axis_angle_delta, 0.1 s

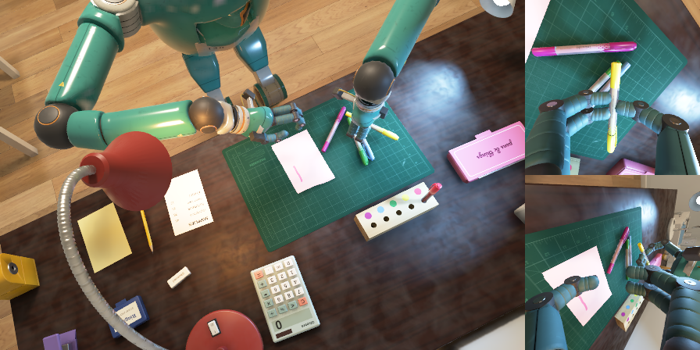R 505 25 832, 15 74 -66, 13 64 75, 33, tips 0 -26 129, 12 24 131, -12 24 131. L 558 194 796, -9 14 -99, -52 84 17, 4, tips 0 12 128, 12 -9 130, -12 -9 130. Base. Camera 889 -132 1619, -37 5 -93, 41 90 -11

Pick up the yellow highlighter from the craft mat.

right position: -0.1 0.0 0.0; rotation: -0.46 0.79 0.40 0.1; gripper: 3.2; index: 0.0 0.0 0.0; middle: 0.0 0.0 0.0
left position: 0.2 -2.3 0.4; rotation: 0.17 0.15 0.97 20.0; gripper: 0.0; thumb: 0.0 -1.5 -1.0; index: 0.0 1.2 -0.8; middle: 0.0 1.3 -0.8
base: 0.0 0.0 0.0
